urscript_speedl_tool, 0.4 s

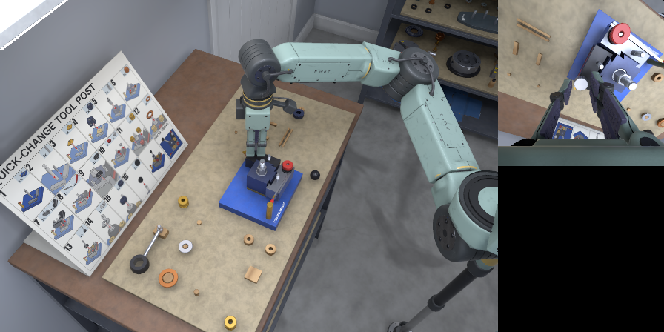R 26 792 655, 0 100 0, 2 0 -100, 31. Base. Camera 906, 1 80 60, 100 -1 0

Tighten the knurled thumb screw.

speedl(in_tool([0.000, 0.000, 0.000, 0.00, 0.00, 0.00]), a=5)
rq_move(223)
set_base([0.000, 0.000, 0.000])
